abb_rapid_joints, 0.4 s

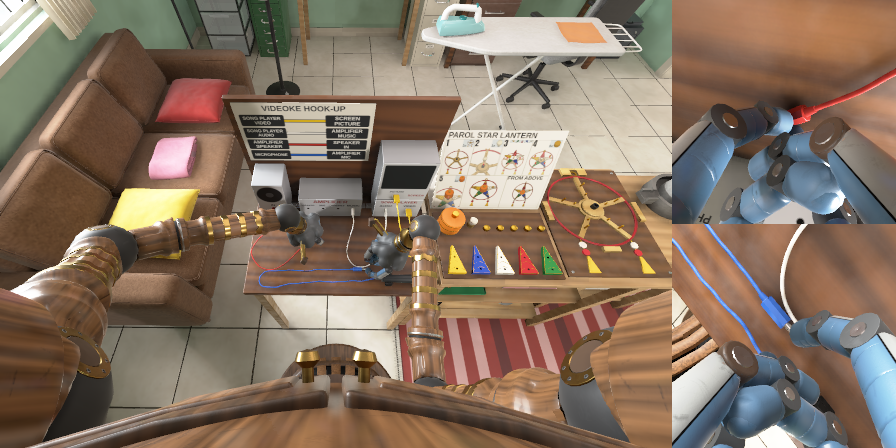R joints 42 -9 -36 103 21 -98 86, 482 -115 57, 0 45 -89, 0 -89 -45, 0, tips 0 22 147, 20 0 179, 0 -24 102, -20 0 179. L joints 47 53 -120 92 36 -50 29, 607 81 25, 27 -22 -94, -70 63 -35, 0, tips 0 -22 147, 5 1 176, 0 24 103, -12 -4 180. Torso joints 582. Base. Head 0 60. Camera 101 1 1009, 49 0 -87, 0 -100 0
T_ROB_R: MoveAbsJ [42.2,-9.4,-36.1,103.1,21.3,-97.9,86.1], vmax, fine, tool0;
T_ROB_R: g_MoveTo 0.0;
T_ROB_R: Set_thumb [0.0,22.1,146.6];
T_ROB_R: Set_index [20.1,0.0,178.8];
T_ROB_R: Set_middle [0.0,-24.4,102.3];
T_ROB_R: Set_ring [-20.2,0.1,179.0];
T_ROB_L: MoveAbsJ [46.9,52.7,-120.2,92.5,36.3,-49.8,28.7], vmax, fine, tool0;
T_ROB_L: g_MoveTo 0.0;
T_ROB_L: Set_thumb [0.0,-22.3,146.9];
T_ROB_L: Set_index [5.0,1.3,175.8];
T_ROB_L: Set_middle [0.0,24.1,102.8];
T_ROB_L: Set_ring [-12.1,-3.5,179.9];
Set_torso [581.6];
Set_base [0.0,0.0,0.0];
Set_head [0.0,60.2];

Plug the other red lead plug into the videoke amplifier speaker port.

T_ROB_R: Set_thumb [0.0,28.2,137.0];
T_ROB_R: Set_index [20.1,0.5,178.6];
T_ROB_R: Set_middle [0.0,-24.8,110.1];
T_ROB_R: Set_ring [-20.3,0.4,178.8];
T_ROB_L: MoveAbsJ [43.2,58.6,-124.6,91.6,47.5,-42.1,11.5], vmax, fine, tool0;
T_ROB_L: Set_thumb [0.0,-28.4,138.6];
T_ROB_L: Set_index [7.1,-2.2,175.9];
T_ROB_L: Set_middle [0.0,25.5,111.3];
T_ROB_L: Set_ring [0.1,1.2,173.5];
Set_head [0.2,60.2];
